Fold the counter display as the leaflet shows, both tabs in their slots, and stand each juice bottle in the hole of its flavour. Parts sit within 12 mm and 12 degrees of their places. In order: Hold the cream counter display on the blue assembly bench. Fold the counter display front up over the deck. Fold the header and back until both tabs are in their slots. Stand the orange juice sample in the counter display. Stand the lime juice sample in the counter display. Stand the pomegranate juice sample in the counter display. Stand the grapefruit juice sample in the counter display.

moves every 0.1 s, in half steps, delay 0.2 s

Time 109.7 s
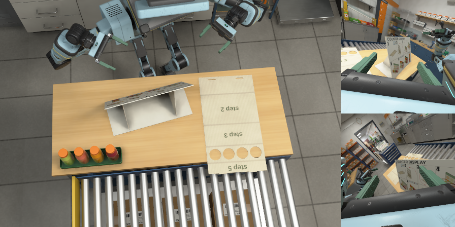C569 R456883466589525462455533417110e370937495 L556909499433508426426490566110e631957582

hold
B500501499
B501503496
B501506492
B502509488
B503512485
B504516481
B504518477
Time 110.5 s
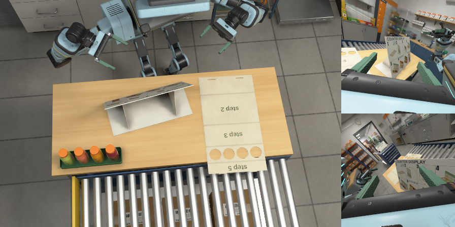C569 R455883467588525460454533418110e370937498 L556909498431508428427490568110e633957580

B505521473
B506523470
B506526468
B507528465
B508530462
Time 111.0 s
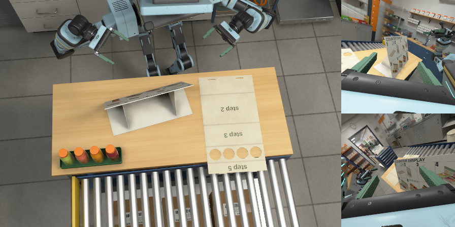C569 R455883473584524452446533422110e374937511 L558909495425508435434490574110e642957568

B508531459
B508533457
B509535455
B509536454
B510537453
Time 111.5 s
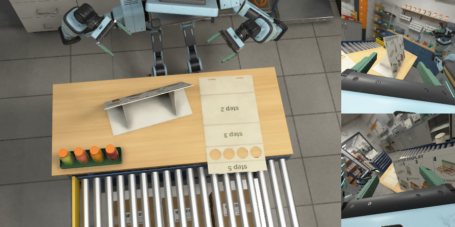C569 R456883482576524440435533431110e381937532 L562909488416508446446490583110e656957549

B510538452
B510538450
B510538450
B510539450
B510539451
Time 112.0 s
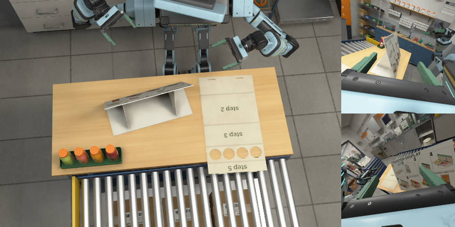C569 R459883493564524427424533444110e395937556 L564909480408508463462490592110e667957523

B510538451
B510537452
B510537453
B509536454
B509534456
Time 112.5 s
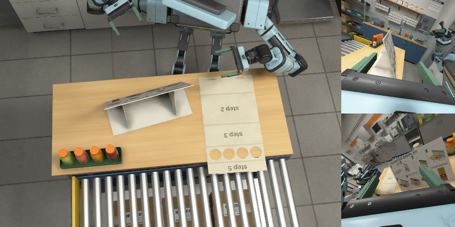C569 R464882504549524416415533459110e413937578 L565909471402508481480490597110e674957493

B508532458
B508531461
B507529463
B507527466
B506524469
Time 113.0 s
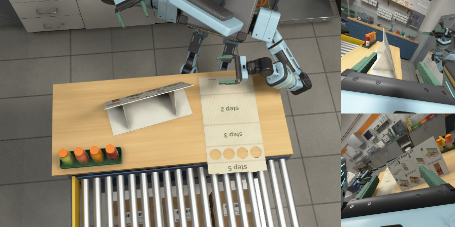C569 R470883512535524409409533474110e432937594 L564909463400508497496490599110e676957467

B505522472
B505520475
B504517478
B503514482
B502511486
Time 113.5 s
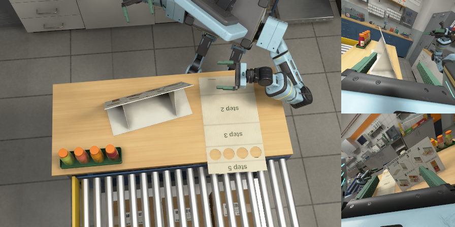C569 R476882517524524406407533485110e447937603 L563909458401508509508490599110e675957449

B502508490
B501504494
hold
hold
hold
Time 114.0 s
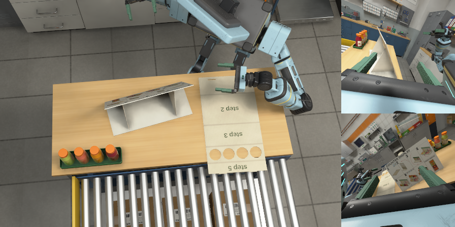C569 R478882519519525405406533489110e453937606 L563909456401508513513490599110e673957441

hold
hold
R525530483488476492491 L502520501503516466500
R552560464477454488482 L506540502505534434500
R565572459475446486500 L512546500504534419500
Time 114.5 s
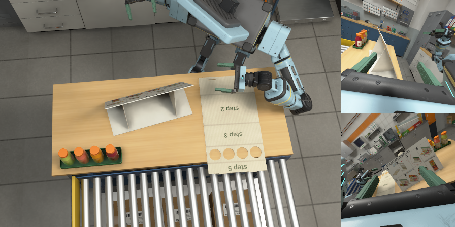C569 R478883519519525405406533489110e453937606 L563909456401508513513490599110e673957441

R573570461480446490491 L517548499502526416500
R580566468487446494500 L523548498500516412500
R583564471491446499491 L524548496496508410500
R583562471496448502500 L525550495493498412500
R585562472501452506491e491514440 L525552495492488414500
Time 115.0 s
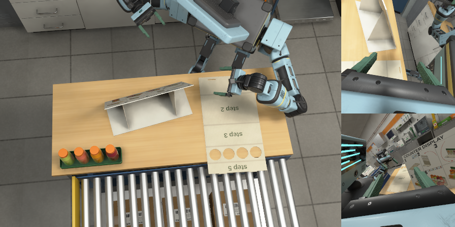C569 R496900509563505422426535442083e457960597 L566921456437569536523472593110e657936430

R586562474505458510500e490508434 L524552496491478418500e439436499
R583560475506464513492e491504430 L521550501492468421500e457422503
R582560472507470514500 L520548506497458427500
R583560468508474517493 L519544507503446433500e481422514
R582560465507478519500 L517538504509438439500e497408519
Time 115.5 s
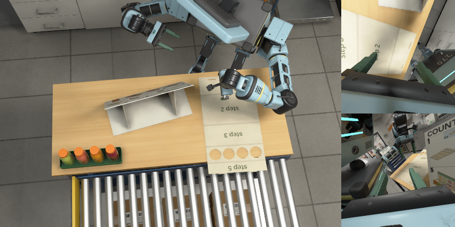C569 R519917502589510456455533417057e455965581 L572935455502596528484473595110e639916428

R582558465505482518494 L521530497513430444500e502428518
R583556463502488518500 L523524491515428450500e506478506
R584554462500490519494 L524516482517426456500e518506498
R586550463498492518500 L526510471517426456500
R588548464497494519495 L529506462515426458500
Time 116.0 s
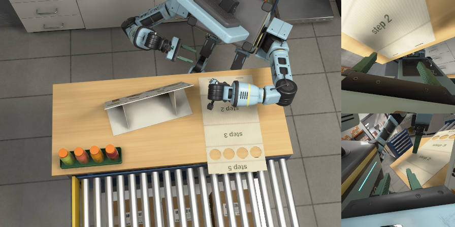C569 R542933493594525475468531411044e458967557 L577944455532581549424491564110e637901432

R587548465494496520500 L532502454515424458500
R587548468493496519495 L536500447514424459500
R589546469493498519500 L539502440513424461500
R589546469490498522494 L539504432512422463500e563504510
R589548472489498524500 L539504428511420464500
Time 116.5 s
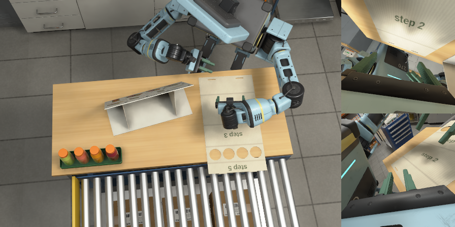C569 R566946484590540481471522407028e468969534 L585945444514561578403523499110e648905431

R588550474488498523494 L540506423512420467500
R586554477488498526500 L542508420512418470500
R580556480487498527500 L544510417513418473500
R550536485491500518500 L544514414512418477500
R516512494 L545516412513416480500
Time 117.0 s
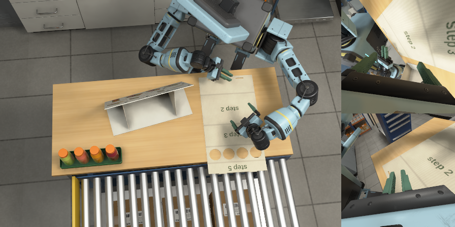C569 R591960478580556480472506404016e485967514 L596946424470553579441555441110e666908434

L545516412514414483500
L546518411513414487500e570532536
L550520408514414493500e566534538
L554520406514414497500
L554520409512414503500
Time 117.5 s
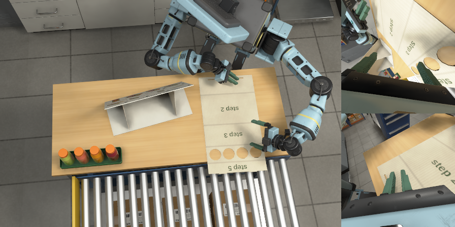C569 R597965476576561478472500404016e491966509 L609950399428553544508570429110e685913442

L555520412512416508500
L543516433509436508500
L527510458505458508500
L520508470503470507500
L518506471503474507500
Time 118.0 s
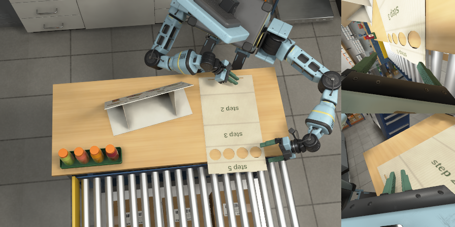C569 R597964476576561478472500404016e491966509 L623956376413549489549578462110e699920453

Re500500500 L520506473503474507500e510500511
Re500500500 L520508473504472505500e508488510
L513504480502480504500e502488504
L505500492
hold
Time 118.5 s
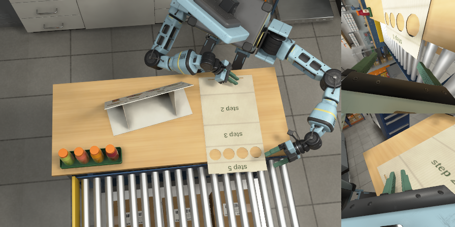C569 R597965476576561478472500404016e491966509 L628958368417544467552583479110e702921457

hold
L500500500
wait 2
R496522500 L483522508
R492542502 L467544514e499512494
R492540502e495518516 L461548513e494516491
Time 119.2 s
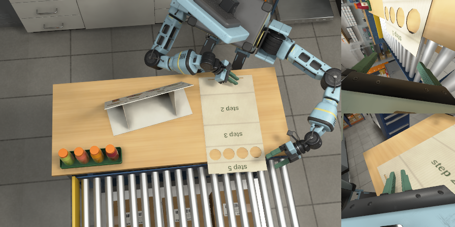C569 R597965476576561478472500404016e491966509 L629958367417544464552583481110e702920457

R494530501e495514516 L461538506
R498524499 L460526496
R500520500 L463512488499500502486
R500512500 L482484491494500506500
L503452499490500512473
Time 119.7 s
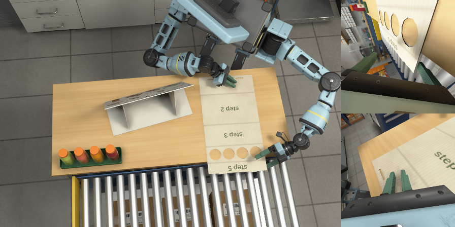C569 R596974476576561478472500404016e489971514 L618968368417544464552583481110e699922453

R500508500501500503500 L511442505485500519500
L510442507480500523486
L510448507479498525500
L509448508478498526487
L507450512478500526500
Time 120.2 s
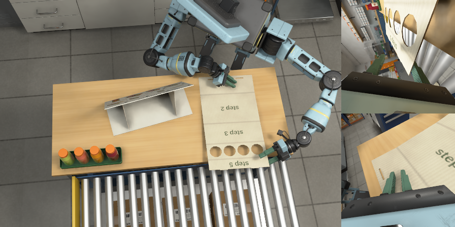C569 R596974476576561477472500404016e489972515 L619956369412525459539587470069e702924456

L504450512478500526486
L501448513477500528500
L501448513477500528485
L500450514479500525500
L497452515481500521486
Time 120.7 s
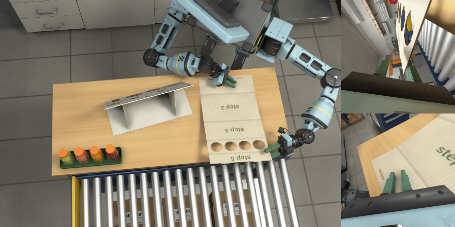C569 R596974476576561477472500404016e489972515 L620942372410494456518586452036e706927461

R499508502 L496456514485500516500
L493458515490500512485
L491464513495500508500
L492464516493500503500
L493446529484498499500
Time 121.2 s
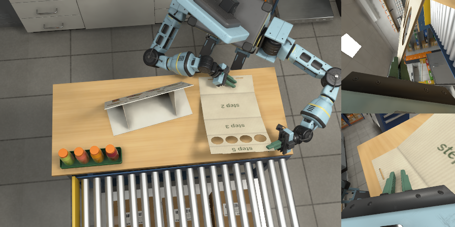C569 R596974476576561477472500404016e489972515 L619930376413474459504580441003e707927462

L495426544472498499500
L496420554465498499500
L495422559465498499500
L495424563465498499500
L493424569463498498500
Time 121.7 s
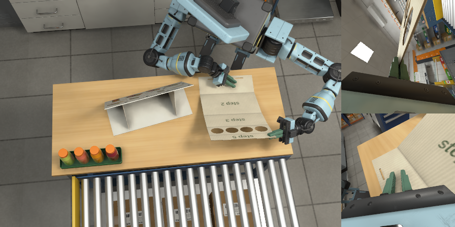C569 R596974476576561477472500404016e489972515 L618913387412466466504566425002e710927467

Re500500500 L494428575463498498500e517512530
L494432579465498499500
L495438582465498499500
L494442587465498499500
L494446591467498500500
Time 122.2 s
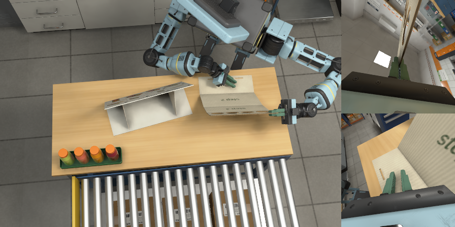C569 R596974476576561477472500404016e489972515 L617893408412458478505538407002e715929475

L493452588469498499500
L496472554481498500500
L499490516493498500500
L499498497
hold
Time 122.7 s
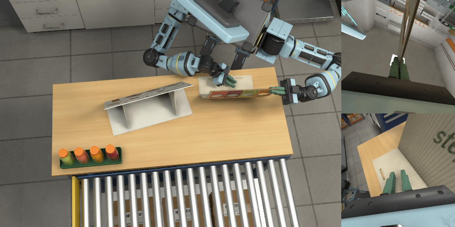C569 R596974476576561477472499404016e489972515 L615882428411455489505514401002e718931483

R500508500
R498508499 L498498496
R498508496 L494498494 B499499501
R495508492 L492500490 B497499503
R493508493502502501500 L490498489500500500500 B496498504
R492508490 L489498488 B495498505
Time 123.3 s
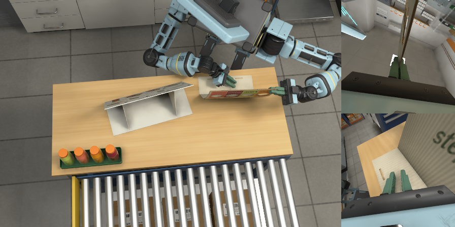C569 R595974476576561477472500404016e488972515 L615882427411455489505514401002e717931483

R490508486501504503500 L485500486 B494498507
R489508484502504504500 L483500482498500499500 B493497508
R488508482502504504500 L481500478498500499500 B492496509
R484508480501504503500 L477500476498500499500 B491496510
R482508476502506501500 L474500474498502499500 B491496512
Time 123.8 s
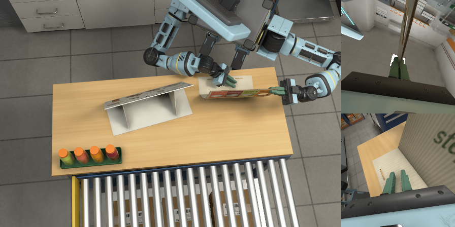C569 R596974476576561478472500404016e489971516 L615882427411455489505514401002e718929483

R481508474502506501500 L472500473498502499500 B490496513
R481508474501506503500 L472500470 B489495513
R479508474501506503500 L470500469498502499500 B487494514
R478508471502506501500 L467500467499502497500 B487494515
R477508469502506501500 L465500466501502498500 B486494515
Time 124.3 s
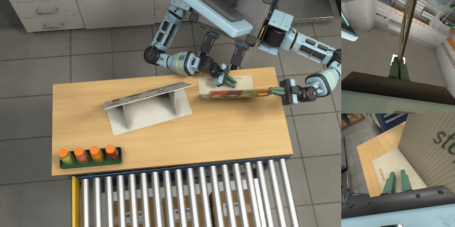C569 R596974476576561477472499404016e489970518 L615882427411455489505514401002e717925485

R476508468501508503500 L465502463501502498500 B486494516
R476508468501508503500 L463502462498504499500e467482455 B486494517
R476508468501508503500 L463502462498504499500e466478457 B485494517
R475508465502506501500 L463500462501502498500e466480457 B485494517
R474510467503506502500 L463500462501502498500e467482459 B485493518
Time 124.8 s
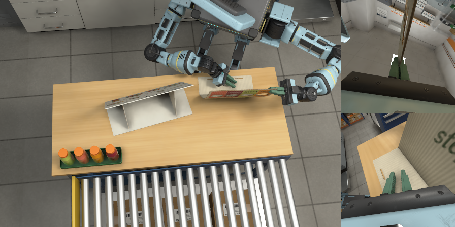C569 R596974476576561477472499404016e490969521 L615882427411455489505514401002e715921488

R473510464502508504500 L461502461499504497500 B485493518
R473510464501508503500 L461502461499504497500 B484493518
R475510465501508503500 L461502461499504497500 B484493517
R474510467502508501500 L463502462499504497500 B485493517
R474510467502508501500 L463502462501502498500 B486494517
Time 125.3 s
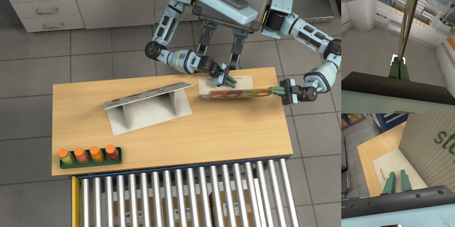C569 R596974476576561477472499404016e491968523 L615882427412455489505514401002e710916493

R474510467502508504500 L463502462501502498500 B486494517
R477510469502506504500 L465502463499502497500 B486494516
R477510469501506503500 L465502466499502497500 B486494516
R478510471502506501500 L467502467499502497500 B487494515
R480510473502506501500 L468504468501502498500e460488469 B488495514
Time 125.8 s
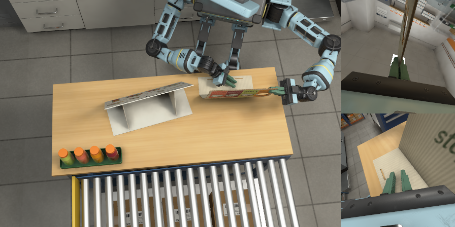C569 R596974476576561478472500404016e492967526 L615882427412455489505514401002e704914498

R481510474501506503500 L471504467501502498500 B488495513
R483510475502506504500 L474504471 B489495512
R484510477502506504500 L476504475499500497500 B490496511
R484510480 L476504475501500498500 B491497510
R487510480501504503500 L479502477501502498500 B492497509
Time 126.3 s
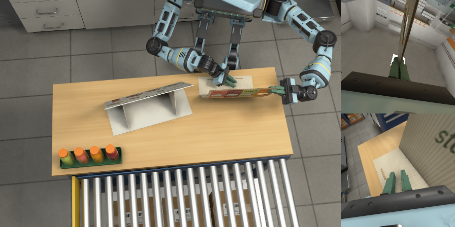C569 R595974477576561477472500404016e493966528 L615882428412455489506514401002e696912503

R488510482502504501500 L481502481 B494497508
R489510488 L485502486 B495497507
R492510490502502504500 L488502485498498499500 B495498505
R494510491502502504500 L490502489498498499500 B496498504
R496510495 L493502493 B498499503
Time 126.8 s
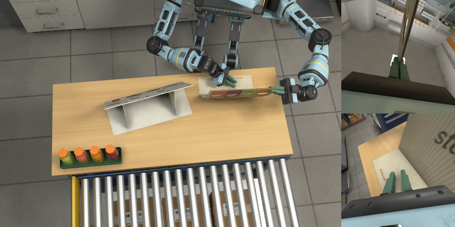C569 R596974476576560478472500404016e493965529 L615882427412455488506514401002e691912505

R496510495502502501500 L495504492501498498500
hold
R500510500 L499502497
hold
hold
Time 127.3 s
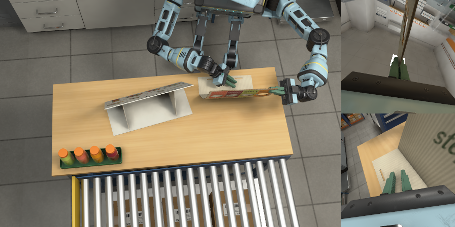C569 R596974476576561477472500404016e493965529 L615882427412455488506514401002e689912506

hold
R500504500500500500500 L496484543487500499500
R500506500 L494470587473502497500
L495470599469502497500
R500508500 L497476593472502496500
L497482596471502498500e548494540
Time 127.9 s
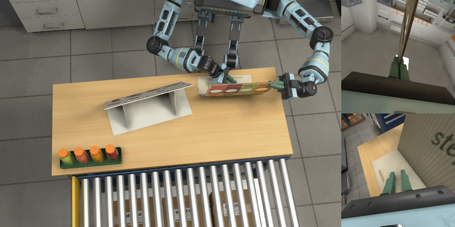C569 R596974476577560477472499404016e493965530 L615879436411454493505505400002e695912510

L496486605467502495500e547496542
L497492612466502497500e547506545
L497500612466502497500e543504544
L498506603464502496500
L500512593462502497500
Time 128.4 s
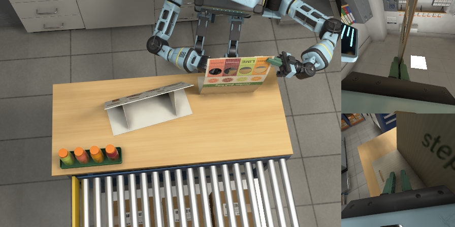C569 R596974476577560477472499404016e493965530 L613875464410456505506477403002e709912521

L500518585462502497500
L500524581462502497500
L499536583460502496500
R495506504 L498548584462502497500
R467496529502500504500 L500548569469502497500
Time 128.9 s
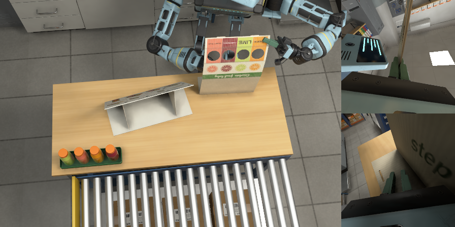C569 R595974476577560477472499404016e493965530 L612878490410462519505446416002e717915531

R435486556503500507500 L502544549476502496500
R414482559 L498550547476502496500e514506523
R405488551502502504500 L498562551474500495500
R398492536501502506500 L501570550473500497500
R394494524503500507500 L501574546473500497500
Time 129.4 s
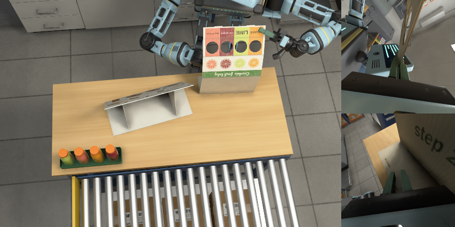C569 R584972485575562477471499404016e481964536 L612889509409471530503424436002e722919538

R393490512504500505500 L499576538473500497500
R395480504504500505500 L498578532472500496500
R402462494503500507500 L500574526472500496500
R412444486501500506500 L501570520473500497500
R428428479501500506500 L501576513472500496500
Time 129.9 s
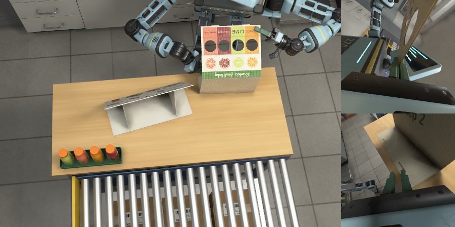C569 R555969492571566478470500405016e462958552 L611908522409481537502409459002e725923544

R445416474503500507500 L501586510467500495500
R468406472503500507500 L501590506464500496500
R490402475500498507500 L503590499463500498500e495506492
R517408480501494517500 L503588492462500497500
R544420483503488528516 L501582487466500497500
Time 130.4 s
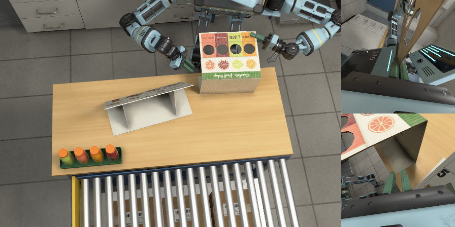C569 R537948486568570479470500405016e458946550 L611930526409495541501401489002e726927545

R571440482503486533500 L502552489481498497500
R587458483503486533540 L502518497
R595474483502486530500
R597484482503486528535 L500500500
R599492483504486527500
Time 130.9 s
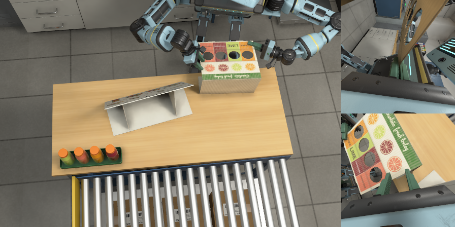C569 R551928481551585487480496402045e476927529 L611946524409506541500401513002e725929543

R602494485505486525533e611436465 Le502498501
R601500487505486525500e610426481
R600506489504486524515e620434487
R600514493504486524500e628460494
R593520496505486522500e625468505 L501502498501500498500
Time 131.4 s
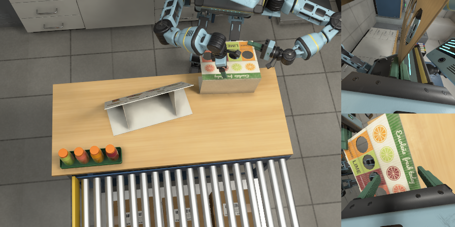C569 R578926476529596497495498400104e506909517 L611946524409506541499401513002e725929543

R556516498504492512500
R517504499501498503500
hold
R498500499
R501500498500500500500
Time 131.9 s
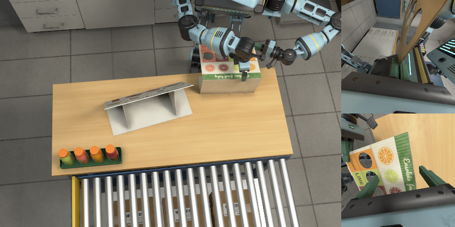C569 R597929475514599503504502400110e531902517 L612946524409506541499401513002e725928543

hold
hold
hold
R502520501
R503540502
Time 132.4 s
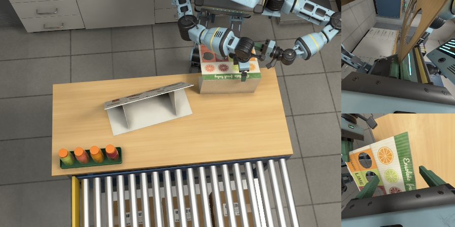C569 R596929475514599502504502400110e531902517 L611946524409506541499401513002e725928543

R504548500
R504546500500500500488 L498504499
R503546499 L500518493494500498500
R500544496500500500480 L501534487485500497500
R499540490 L501534484479500499500
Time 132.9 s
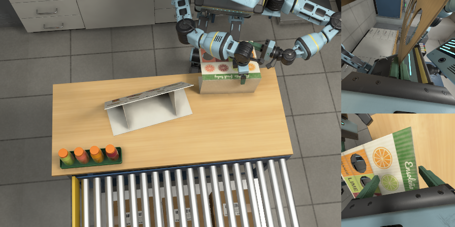C569 R597940476514599503504502400100e529907515 L611947524409506540499401514002e725928543

R500542493500500500486 L501528479476500496500
R501538491 L501524477473500497500
R500538493499500502486 L500520474471500498500
R500536493 L501518472469500497500
R502532494499500502490 L502516471464500496500
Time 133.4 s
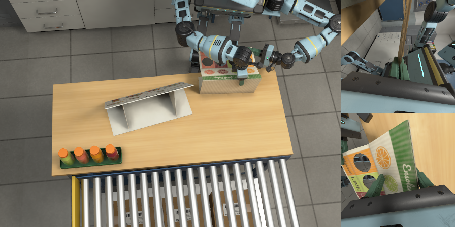C569 R597946473514599502503501400074e528911514 L612956519409515539499405533002e723930540

R502530494499498502490 L501514469462500497500
R503526492497498501490 L502512468462498497500
R503522492496500500490 L500510467462498497500
R503520492496500500490 L501510465460500496500
R503518492497498501490 L501508465459500497500
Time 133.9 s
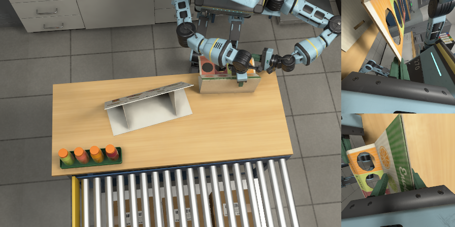C569 R597950471514599502503502400054e530913514 L612961513409526533498419558002e723930538

R503516492496498500490 L502510468461498498500
R503514492496500500490 L502510468462498499500
R501514491496500500490 L502510468462500499500
R501512491496500500490 L501508465462500499500e498494496
R501512491496500500490 L500508467462500499500e498492496
